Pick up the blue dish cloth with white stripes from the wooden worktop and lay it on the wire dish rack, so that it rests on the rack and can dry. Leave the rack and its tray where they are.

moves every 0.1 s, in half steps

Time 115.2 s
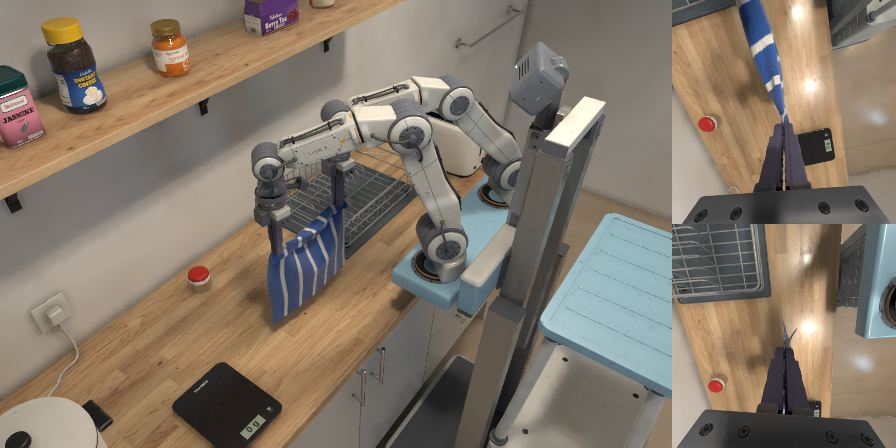C540 R502726528500600500567500426002e571663551 L466726482500600500567500426002e537648492

hold
hold
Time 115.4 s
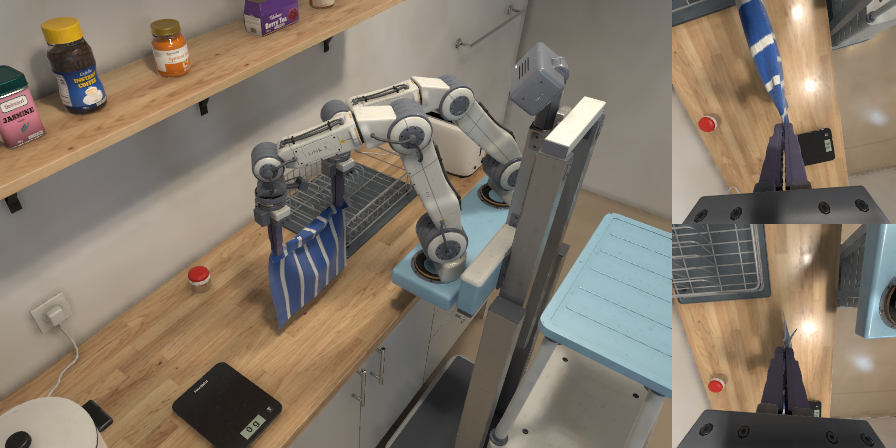C540 R502726528500600500567500426002e571663551 L466726482500600500567500426002e537648492

hold
hold
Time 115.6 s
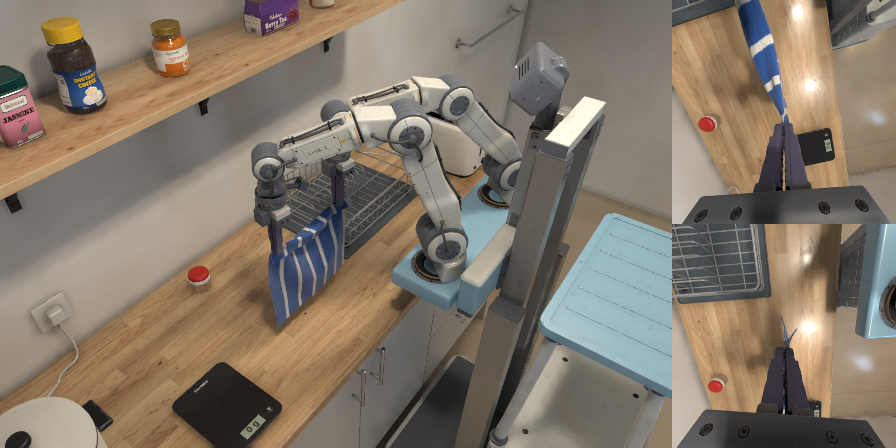C540 R502726528500600500567500426002e571663551 L466726482500600500567500426002e537648492

hold
hold
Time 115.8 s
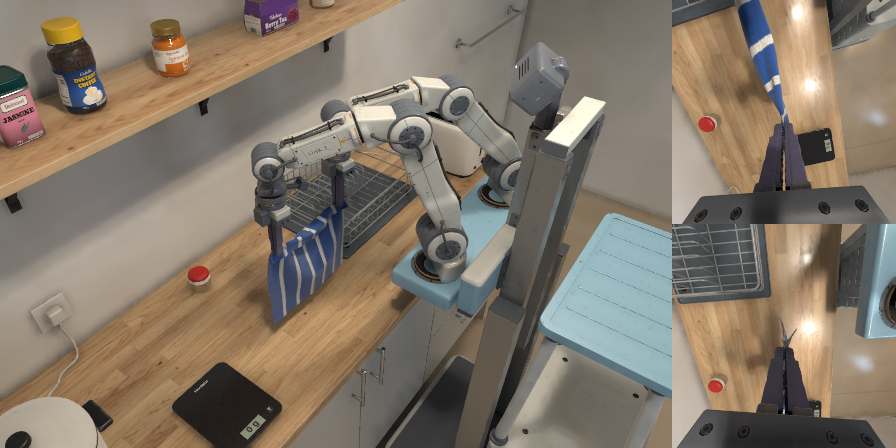C540 R502726528500600500567500426002e571663551 L466726482500600500567500426002e537648492

hold
hold
